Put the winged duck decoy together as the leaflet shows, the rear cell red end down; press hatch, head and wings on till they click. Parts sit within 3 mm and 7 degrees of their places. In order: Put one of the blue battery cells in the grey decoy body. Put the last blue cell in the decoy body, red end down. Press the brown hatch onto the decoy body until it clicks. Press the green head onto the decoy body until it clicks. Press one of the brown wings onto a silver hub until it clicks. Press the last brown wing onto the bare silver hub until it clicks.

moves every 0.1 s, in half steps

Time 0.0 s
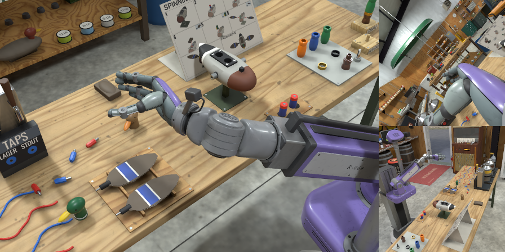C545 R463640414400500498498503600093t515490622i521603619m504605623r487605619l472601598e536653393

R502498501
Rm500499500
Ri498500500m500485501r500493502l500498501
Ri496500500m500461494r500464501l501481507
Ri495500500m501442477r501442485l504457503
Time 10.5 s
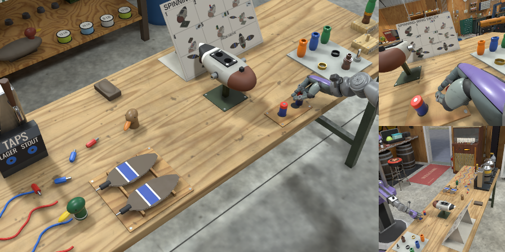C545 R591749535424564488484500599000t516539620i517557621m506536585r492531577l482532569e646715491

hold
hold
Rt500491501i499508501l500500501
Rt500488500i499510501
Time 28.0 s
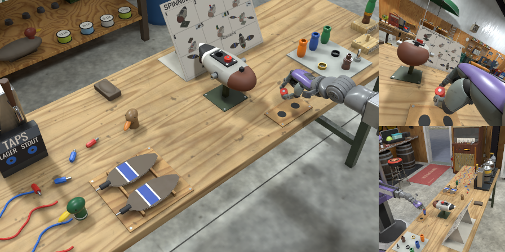C545 R579738529461588527473461588004t515531622i516566623m507533570r492529564l483531556e625704473

R500502503521496468500
R503502502520496467500
R502504501518496466500
R502504501518496463500
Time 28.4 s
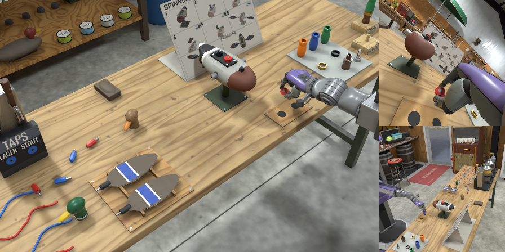C545 R579739531481590539460456581004t515531622i516566623m507533570r492529564l483531556e620704471

R500506500515498464500
R501508498512500464500
R500510497510500463500
R499512494509500462500
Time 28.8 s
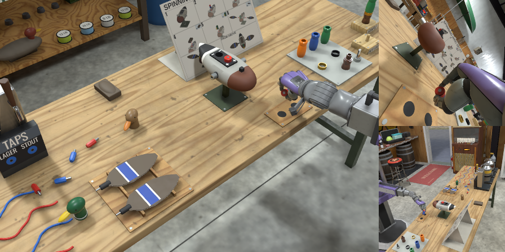C545 R580742531505588548448461576004t515531622i516566623m507533570r492529564l483531556e613705470

R499512494506500462500
R499514494504502461500
R500516493502502461500
R500520490499504462500
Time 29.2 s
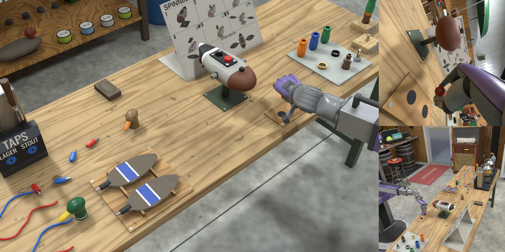C545 R580745530530581551439475575004t515531622i516566623m507533570r492529564l483531556e604707468

R500522490496504462500
R500526490496504462500
R500534490494504465500
R500540490493504472500
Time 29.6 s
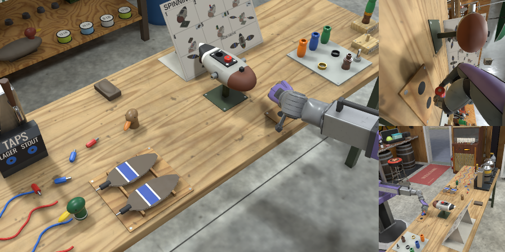C545 R581751527552571547437494578004t515531622i516566623m507533570r492529564l483531556e594711468

R501538496
R501528498498502496500
R503514500
R501504498500500500500
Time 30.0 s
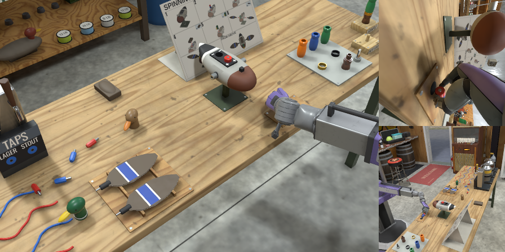C545 R581757527558568545438500579004t515531622i516566623m507533570r492529564l483531556e591716469

hold
hold
Rt501513496i501487497
Rt500504499i500496499r500500499
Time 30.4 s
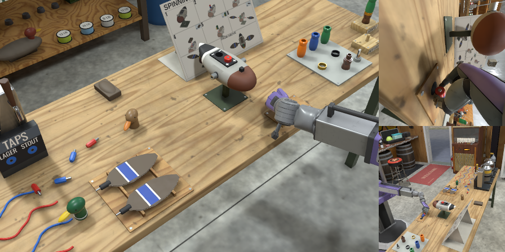C545 R581757527558568545438500579004t515531622i515566623m507533570r492529564l483531556e591716469

Rt500499500i500501500r500500499
Rr499500500
Rt500499500r499500500
Rt500499500i500501500r500500499
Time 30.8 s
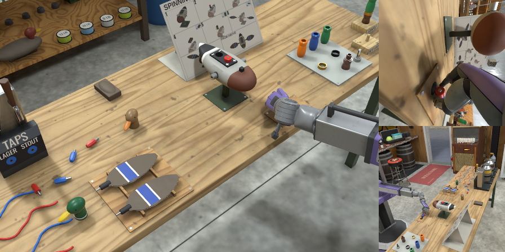C545 R581757527557568545438500579007t515529622i515568623m507533570r492529565l483531556e591716469

Rt500497500i500503500r500500499
Rt500492500i500508500m500500504r500500503l500499504
Rt500492500m500501505r499501506l499500505
Ri500504500m499502511l499500510
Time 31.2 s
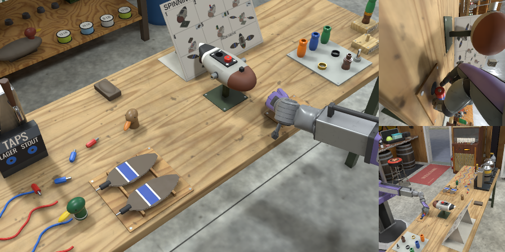C545 R581757527557568545438500579016t515522622i515574623m507533573r492529568l483531559e591716469

Rm500501506l500500505
Rm500501504r500501503l500501508
Rm500501503r500501503
Rr500501503l500501506
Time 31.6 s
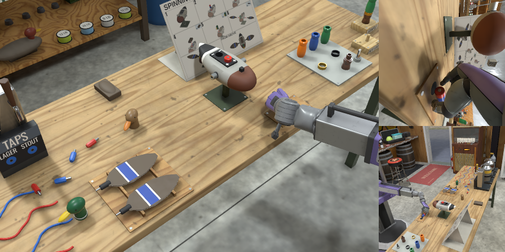C545 R581757527557568545438500579020t515520622i516575623m507534580r492531574l482531567e591716469

Rm500501503r500501503l500501502
Rm500501503l500501502
Rm500501503r500500502l500501502
R503494500m500501503
R503478502494502501500m500501503
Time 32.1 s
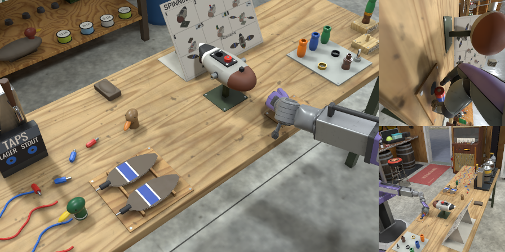C545 R581756527558568545438500579021t515520622i516575623m507536585r492532578l482532570e591716469

R505460504489504502500
R505460506478508503500
R507472510469512504500i500501500
R506480512465512506500
